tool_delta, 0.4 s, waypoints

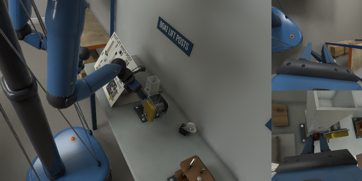R 108 726 732, 60 80 -3, 41 -34 -85, 23. L -335 809 976, -48 85 23, -18 -36 92, 36. Base. Camera 883, 7 69 73, 99 -10 0

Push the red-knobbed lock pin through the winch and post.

R500502501500500499513 L500499500500500500500 B500500500
